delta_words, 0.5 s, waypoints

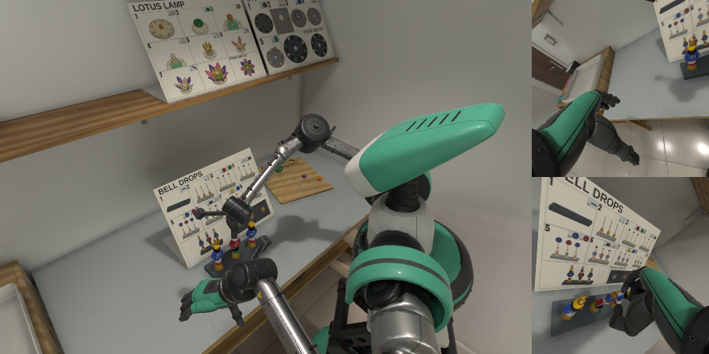R -101 712 743, -2 99 10, -8 -10 99, 13, tips 18 27 106, 17 67 107, 6 44 74, -10 40 66, -21 39 60. L -112 652 411, 1 100 -1, 95 -1 -32, 96, tips 15 12 123, 21 -106 124, 4 -106 125, -13 -107 122, -28 -104 102. Base. Camera 883, 0 56 83, 100 0 0

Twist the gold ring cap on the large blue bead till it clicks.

R left 3 down 1 away 11 tipnear 2 ccw 31 tipright 2 open 1t500500500i500500500m500500500r500500500l501500500 L right 0
